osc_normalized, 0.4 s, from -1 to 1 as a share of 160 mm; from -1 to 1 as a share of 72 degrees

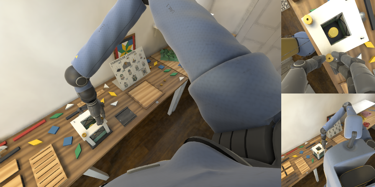R 551 51 225, -1 0 -100, 99 -14 -1, 12, tips 0 -18 176, 15 18 178, -15 16 178. Base. Camera 128 -35 901, 58 -26 -77, -40 -91 0

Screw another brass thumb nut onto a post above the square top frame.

[-0.002, 0.012, 0.000, 0.000, 0.000, 0.000, 0.99, 0.000, 0.000, 0.000, 0.000, 0.000, 0.000, 0.000, 0.000, 0.000, 0.000, 0.000, 0.000]
